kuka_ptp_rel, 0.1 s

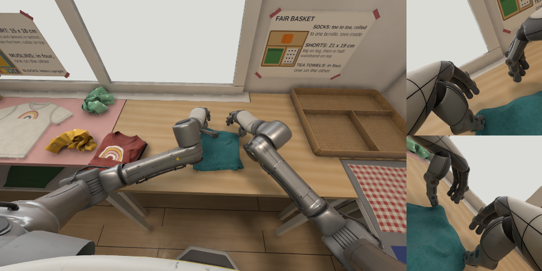R joints 22 22 -38 107 16 -49 16, 647 -44 905, 32 21 -92, 73 56 39, 42, tips 14 22 134, 25 80 136, 6 80 135, -12 80 131. L joints 27 28 -54 106 -12 -67 79, 650 76 905, 34 -17 -92, -94 -9 -33, 42, tips 14 -22 134, 25 -80 135, 7 -80 135, -12 -80 131. Torso joints 804. Base. Head 9 52. Camera 130 11 1496, 61 9 -79, 15 -99 0

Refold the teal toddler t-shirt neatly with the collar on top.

R: PTP_REL {A1 -0.92, A2 0.55, A3 0.18, A4 1.58, A5 -0.44, A6 0.59, A7 -0.19}
R: GRIP(42.5)
L: PTP_REL {A1 -1.06, A2 -0.59, A3 0.18, A4 0.92, A5 -2.59, A6 -0.77, A7 1.17}
L: GRIP(42.2)
